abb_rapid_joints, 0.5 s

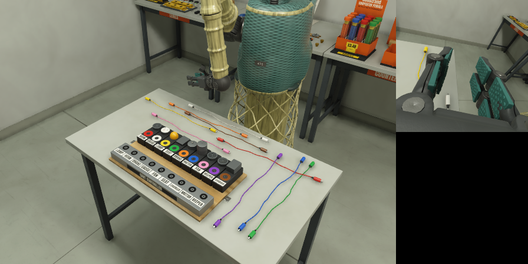R joints 138 -1 16 137 -50 -80 5, 372 -301 196, -45 -84 -32, -88 47 0, 42. Torso joints 693. Base. Camera 1792 375 1034, -72 -34 -60, -41 91 -1
MoveAbsJ [137.8,-1.4,16.2,137.1,-50.2,-79.9,5.1], vmax, fine, tool0;
g_MoveTo 41.8;
Set_torso [693.4];
Set_base [0.0,0.0,0.0];

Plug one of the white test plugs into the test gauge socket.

MoveAbsJ [120.3,-9.2,12.8,135.5,-62.5,-69.8,17.3], vmax, fine, tool0;
Set_base [0.1,0.0,0.0];
